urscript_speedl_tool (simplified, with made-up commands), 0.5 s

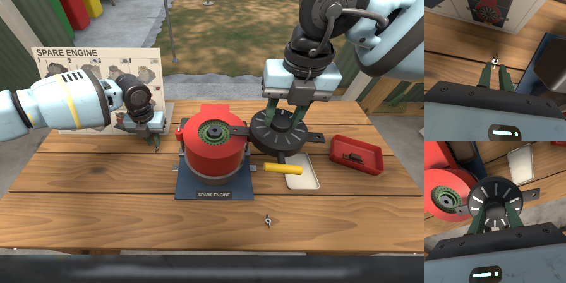R 146 278 273, 1 100 -1, 99 -1 -12, 43. L -201 497 388, 1 100 0, 100 -1 -2, 18. Base. Head 0 52. Camera 545, 0 79 62, 100 0 0

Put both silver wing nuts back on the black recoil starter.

right: speedl(in_tool([0.040, -0.234, -0.007, 0.00, 0.01, -0.16]), a=5)
right: rq_move(190)
left: speedl(in_tool([0.001, -0.001, 0.004, 0.00, 0.00, -0.01]), a=5)
left: rq_move(214)
set_base([0.000, 0.000, 0.000])
set_head([0.00, 0.00])
